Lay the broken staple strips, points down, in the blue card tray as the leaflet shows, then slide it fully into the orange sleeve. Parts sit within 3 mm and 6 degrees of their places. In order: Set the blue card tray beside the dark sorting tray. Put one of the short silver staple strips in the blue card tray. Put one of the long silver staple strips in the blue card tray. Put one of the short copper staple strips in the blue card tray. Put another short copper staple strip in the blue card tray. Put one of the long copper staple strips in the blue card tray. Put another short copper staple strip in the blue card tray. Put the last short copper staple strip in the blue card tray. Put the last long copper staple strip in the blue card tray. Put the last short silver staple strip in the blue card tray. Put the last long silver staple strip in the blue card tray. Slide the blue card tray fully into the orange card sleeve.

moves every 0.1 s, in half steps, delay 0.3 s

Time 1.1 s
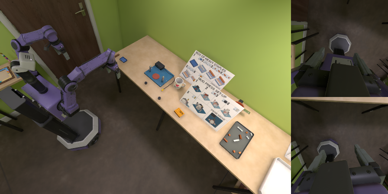C560 R443730435500600500583500444094e383684377 L338712466500600500583500444094e261691472

hold
R500496500 L500496500
R500486500e500486500 L500486500e500486500
R500472500e500472500 L500472500e500472500
R500458500e500456500 L500458500e499458502
R498446499e500452500 L498446499e502450497
R500436500e502450501 L498436499e502448497
R500440500e500448500 L500440500e501446498
R500444500e500446500 L500442500e500446500
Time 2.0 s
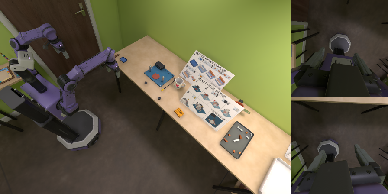C560 R443726435500600500583500444094e383680377 L338707466500600500583500444094e261687471

R500446500e500446500 L500444500e500446500
R500444500e500446500 L500444500e500446500
R500444500e500446500 L500444500e500446500
R498444499e500446500 L500444500e500446500
R500446500e500446500 L500446500e500446500
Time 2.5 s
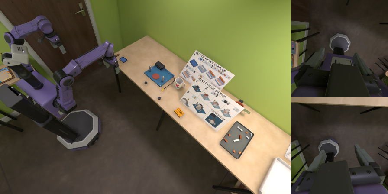C560 R443713435500600500583500444094e383668377 L338694466501600500583500444094e262675471

R500446500e500446500 L500446500e500446500
R500446500e500446500 L500446500e500446500
R500448500e500446500 L500446500e498446499
R500454500e498446499 L500454500e497448501
R500468500e498456499 L499468502e497458505
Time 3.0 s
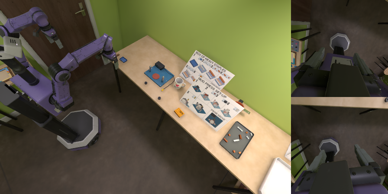C560 R443700435500600500583500444094e384656377 L338682466501600500583500444094e262662471

R500482500 L499482502
hold
L500498500
hold
hold
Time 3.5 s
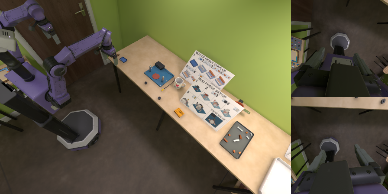C560 R443691435500600500583500444094e383645377 L338673466500600500583500444094e261652472

hold
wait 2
L503500504504498497500
L506500510509498496500
L509500517516496493500
L514498524522494489500
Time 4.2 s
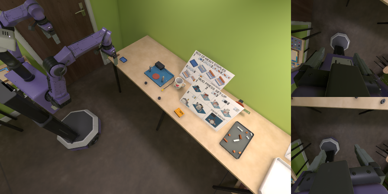C560 R443691436500600500583500444094e383645377 L338672466500600500583500444094e261652472

L517496530528492486500
L522490535533492482500e488492489
L526486540538492477500e485490485
L532478541542492473500e484490484
L536468543545492468500e483492486
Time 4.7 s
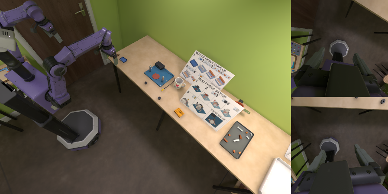C560 R443691436500600500583500444094e383645377 L340672471507599515585502448094e260652471

L542456539548494463500e481492485
L546444537549496457500e477494485
L550432534551500450500e473496487
L547422535548506447500e467500493
L543414542545512445500e461508504
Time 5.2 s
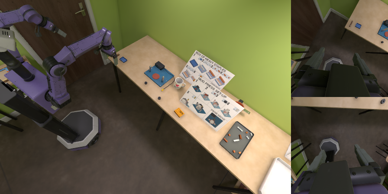C560 R443691436500600500583500444094e383645377 L348666480527584547588499453094e257650468

L537408548542516445500e456514512
L531402547538520443500e454520518
L525398537538526443500e450522520
L518396517537532443500e447526521
L513398498537538445500e445528520
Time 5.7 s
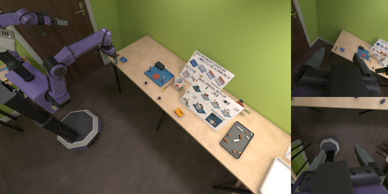C560 R443691435500600500583500444094e383645377 L359646490560542568579480443094e248651468

L505404478535544449500e446532518
L497416460535550453500e446534518
L487430440535554458500e446538518
L480446425534560464500e446540518
L473464412528564470500e453542519
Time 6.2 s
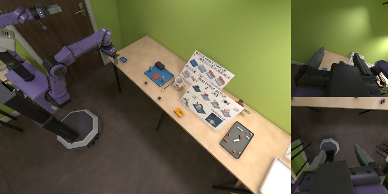C560 R443691435500600500583500444094e383645377 L362624489586494551548472417094e237657471

L473480409517570477500e462540520
L472500411503574486500e470536520
L471520415494578499500e478534520
L468544422490576513500e482532520
L462568428492574527500e485532519
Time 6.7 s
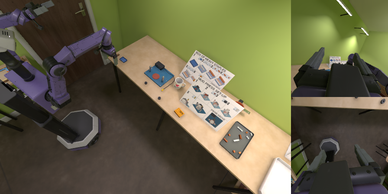C560 R443691435500600500583500444094e383645377 L357616471595468502497483402094e227665475

L455590441494566540500e483532518
L451610452496560553500e484532516
L446626470497550563500e485532515
L440640485501540572500e486530513
L435648503505530578500e487528511
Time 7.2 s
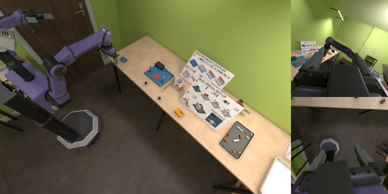C560 R443691435500600500583500444094e383645377 L348631456588486454452470418094e223673479

L430652518507520582500e487528511
L428652535509508583500e488528509
L424650550513498583500e489526508
L421642564516490582500e490524506
L418634573520484580500e490524506
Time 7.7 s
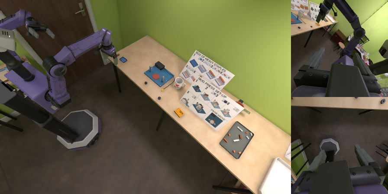C560 R443691435500600500583500444094e383645377 L335660455572528437457446427094e220678481

L418622582522478576500e493520505
L417610587525472571500e491520504
L418596590526470565500e492518502
L420584590527468558500e492518502
L424572588528466552500e495516502
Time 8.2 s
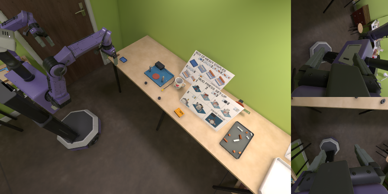C560 R443691436500600500583500444094e383645377 L317690470547572450500443418094e217685483

L430560585528466548500e494516503
L433548579528468541500e495514502
L439538573526470535500e495514502
L445530566525474530500e496510500
L453524556522476526500e497508501
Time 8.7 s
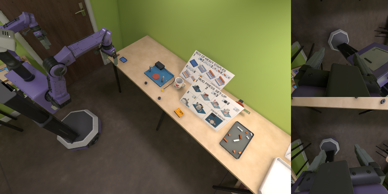C560 R443691436500600500583500444094e383645377 L299709491520596478544471415094e214690483

L459518548518480521500e497506501
L467514539516484516500e498504499
L476510530512488511500e498504499
L484506521510492508500e500504500
L491502511
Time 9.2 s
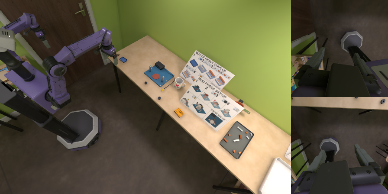C560 R443691436500600500583500444094e383645377 L289714503505600494561493421094e213692483

L495500504503498502500
hold
hold
hold
hold
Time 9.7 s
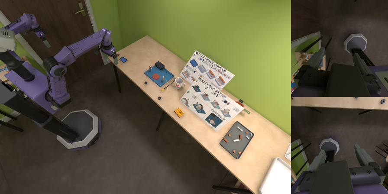C560 R443691436500600500583500444094e383645377 L286715506500600500565500424094e213693483

B505500500
B514500499
B527500499
B538500498
B548500498
B557500497
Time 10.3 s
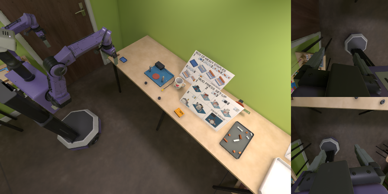C560 R444691437500600501583500444094e386645381 L288714508500600501565500424094e216693487

B564500497
L502500501 B568500496
B571500496
B572500496
B570500496
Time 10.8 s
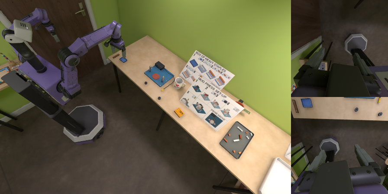C560 R460691459500600500582500443094e403645404 L304714531500600500564500424094e233693512

B566500496
B561500497
B554500497
B544500498
B534500498
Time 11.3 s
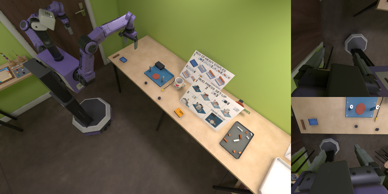C560 R482691486500600500581500442094e422645431 L326715561500600500564500423094e254693541

B522500499
B510500499
hold
hold
R497498496
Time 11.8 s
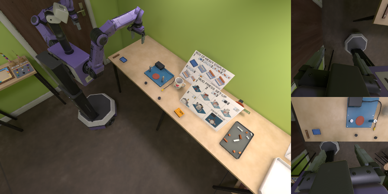C560 R493692501500600500581500441094e431645443 L338715576500600500563500422094e264693554

hold
hold
hold
hold
R486520511
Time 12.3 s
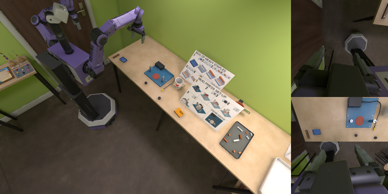C560 R492691500500600500581500441094e431645443 L338715575500600500563500422094e264693554

R473544526500502500500
R455572544
R445586555500504500500
R436596559500504500500
R436598559500504500500
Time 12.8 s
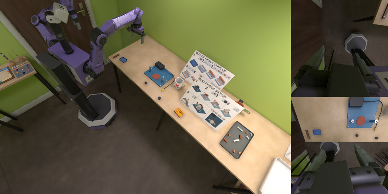C560 R490694502500600500581500441094e430645444 L338714575500600500563500422094e264693554

R435600561500504500500
R435600561502504501500
R435600561502504501500
R435600561502504501500
R435600561500504500500
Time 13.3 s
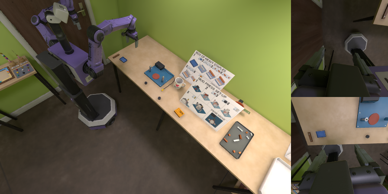C560 R477715514500600499579500439094e424646451 L337715575500600500563500422094e264693554

R437602560501504498500
R438604558503504499500e501530555
R443608554502504501500e519534550
R450612548502504501500e530538551
R458618541502504501500e525546556
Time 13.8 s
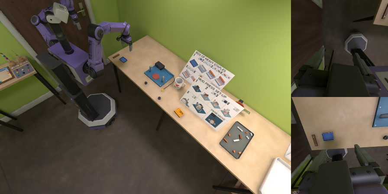C560 R462738528500600499577499436094e420650464 L337715575500600500563500422094e264693554

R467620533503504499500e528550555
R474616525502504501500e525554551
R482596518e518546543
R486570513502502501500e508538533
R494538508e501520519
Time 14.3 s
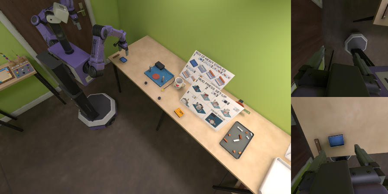C560 R451764538500600499575500434094e425659476 L338715575500600500563500422094e264693554

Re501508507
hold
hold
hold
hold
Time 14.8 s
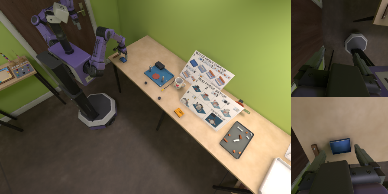C560 R449778541500600500574500433094e427667483 L338715575500600500563500422094e264693554

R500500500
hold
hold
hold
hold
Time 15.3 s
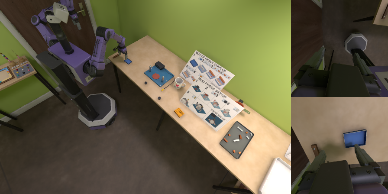C560 R449778541500600500574500433094e427667483 L337715575500600500563500422094e264693554

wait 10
R514500494
R529498488
R550496477501502498500
R567494467
R578500464498504499500
R575506465
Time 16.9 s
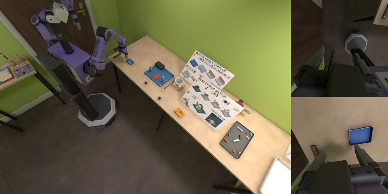C560 R451778540500600500574500433094e428667482 L337715575500600500563500422094e264693554

R559512474
R541512481
R521508490501500498500
hold
R501500498
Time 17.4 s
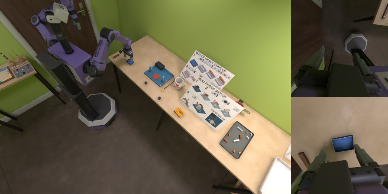C560 R467779533500600500573500431094e437667479 L338715575500600500563500422094e264693554

hold
hold
hold
hold
hold
hold
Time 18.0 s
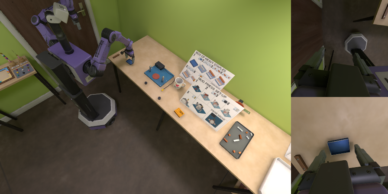C560 R469780532501600500573500431094e438667479 L337715575500600500563500422094e264693554

R497516501
R497534501
R497546501499498502500
R500544500
R500530500
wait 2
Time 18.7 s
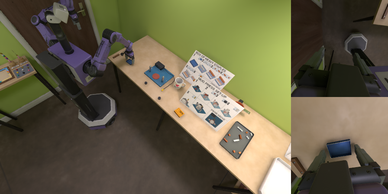C560 R468786532500600500573500432094e439670481 L337715575500600500563500422094e264693554

hold
R500500500500500500478
hold
hold
hold
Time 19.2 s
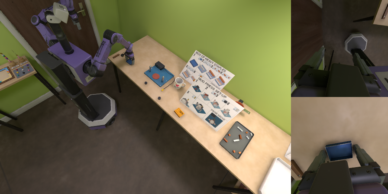C560 R468788532500600500573500432092e440672482 L337715575500600500563500422094e264693554

hold
R500498500500500500496
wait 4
Re523500485
Re546504472
Re563508461
R501502498e566512460
Re566518460
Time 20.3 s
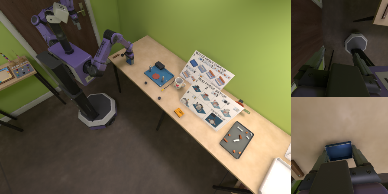C560 R468788532500600500573500432075e440672482 L337715575500600500563500422094e264693554

Re565524457
Re563530456
Re564538454
R500500500e563546456
Re562552455
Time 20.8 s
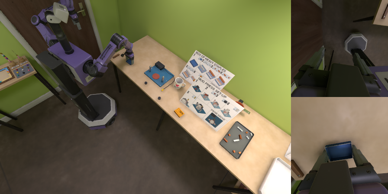C560 R468788532500600500573500432075e455675473 L338715575500600500563500422094e264693554

Re557558455
Re552564457
Re546570459
R500500500e541572460
Re535574464
